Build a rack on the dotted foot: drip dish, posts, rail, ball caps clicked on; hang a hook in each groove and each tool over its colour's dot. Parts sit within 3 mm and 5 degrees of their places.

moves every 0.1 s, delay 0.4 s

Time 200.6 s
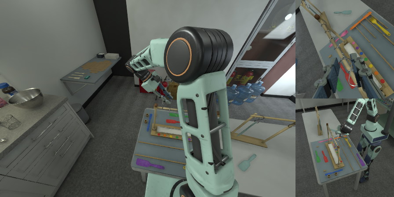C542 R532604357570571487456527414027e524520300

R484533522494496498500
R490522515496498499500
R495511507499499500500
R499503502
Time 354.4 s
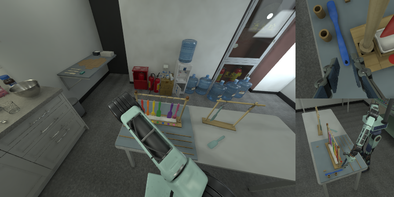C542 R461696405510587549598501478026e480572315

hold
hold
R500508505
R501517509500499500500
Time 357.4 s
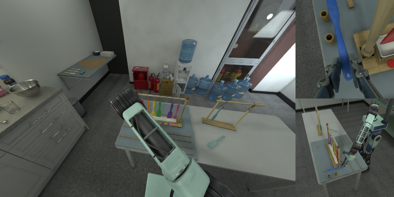C542 R461687404508587549598502481019e481567315

R495441515500504502500
R495442514500504502500
R495443514500504502500
R495443514500504502500
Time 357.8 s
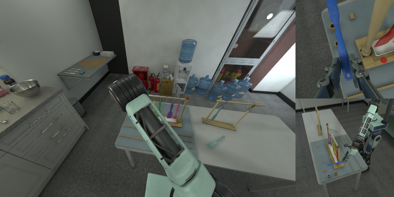C542 R458662404509587548597504475019e486550309

R496443513500504502500
R499444512500505503500e506494498
R510446503500508505500
R523453491500511506500
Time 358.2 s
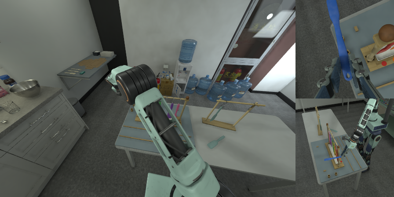C542 R456636410509588547595507470019e493542309

R536467479500514507500
R545483471500515507500
R548492467499515507500
R547494465498515507500
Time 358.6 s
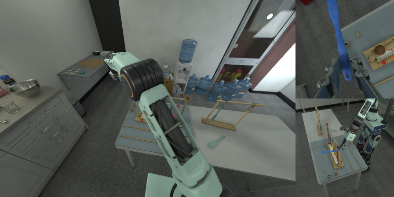C542 R458613412508588546591512460019e498538308

R548495465499516507500
R548496466499516507500
R548496466498516507500
R548495466498515506500
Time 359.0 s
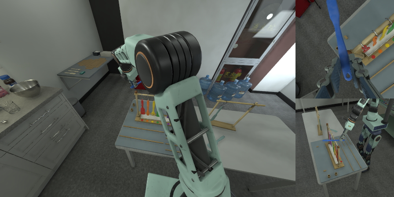C542 R478605399508589544578522441019e509522295

R547495466499515506500
R548495466499516507500
R548495466498516507500
R547497465498516507500
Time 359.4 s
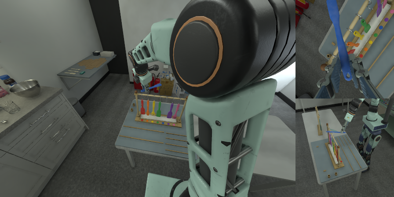C542 R499603384507591542558530425019e522511280

R543504462499519508500
R537513461499522509500
R523525462498525510500
R510535464497527510500
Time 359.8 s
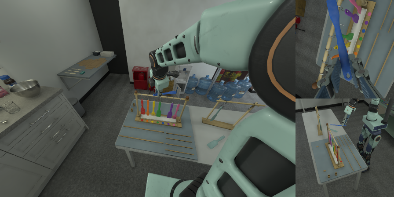C542 R520601369507592539535534413019e534506265

R500542467498527510500
R495544470498527510500
R494542477498527510500
R495538486498528510500
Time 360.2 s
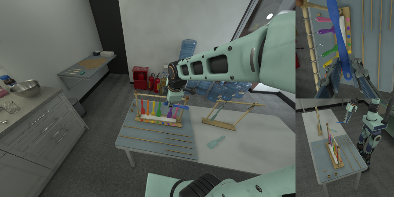C542 R533609352506593535498535407019e542505251

R498530499498528509500
R501523512499527508500
R502516525499527508500
R504511534498528508500
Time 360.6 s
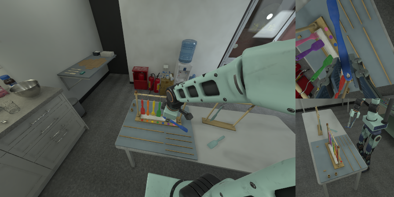C542 R532628340505595530455529416019e541505252

R506508539498528507500e484511540
R506508541499528507500
R505507542500528507500
R506508542499528507500
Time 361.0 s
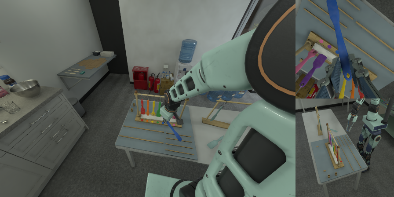C542 R532637347505597525421519442019e535506267

R506508540499526507500
R505507537500524506500
R504505528500519505500
R502503518500513504500
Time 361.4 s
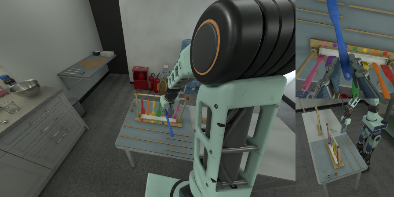C542 R534640366504598520402508481019e529512285

R501501509
R501500503501502500500
hold
hold
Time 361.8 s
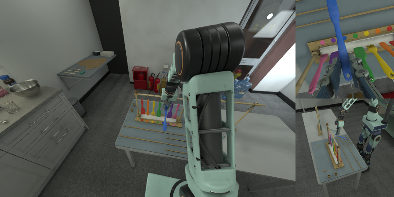C542 R536643380502599516401500514019e527520299

hold
R501499500 B499501500
R503499502 B498503500
R506500503 B496504500
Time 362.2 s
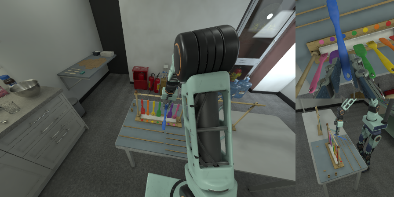C542 R536643381502598517402499517019e527521301

R507501504 B494506500
R509500505 B493508500
R510499506 B492509500
R511500507 B491510500
R512500507 B491511500
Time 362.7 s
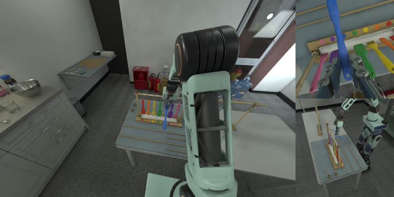C542 R538644382502599517402499517019e528521302

R512500507 B491512500
R512500507 B490511500
R513500507 B490511500
R512500506 B491510500
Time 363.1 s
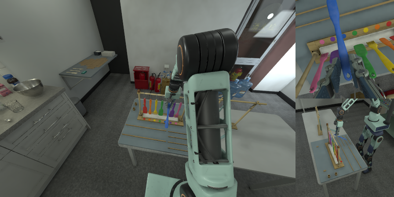C542 R543643385502599517402499517019e530522304

R511500507 B492510500
R510500506 B493509500
R508500504 B494507500
R506500504 B495505500
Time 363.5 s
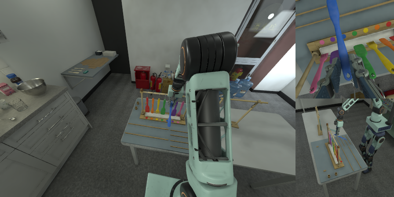C542 R548643388502598517402499517019e532524307

R505500503 B496504500
hold
hold
hold
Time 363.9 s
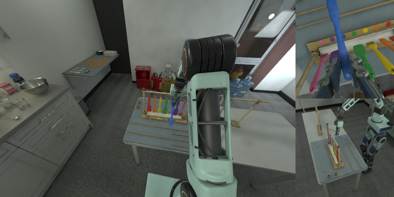C542 R552643391502598517402499517019e534525309

hold
hold
R501502507
R502504513
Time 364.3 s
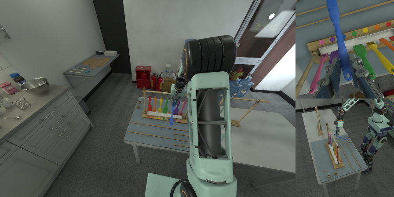C542 R553643391502598517402499517019e534526309

R502505515
R501504514
R501504510
R501505506
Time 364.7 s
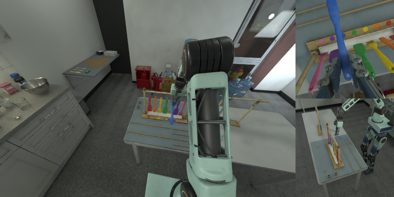C542 R553644393502598517402499517019e534526310

R501506504501500499500
R501506504503500499500
R500507503509500498500
R500508502514500498500
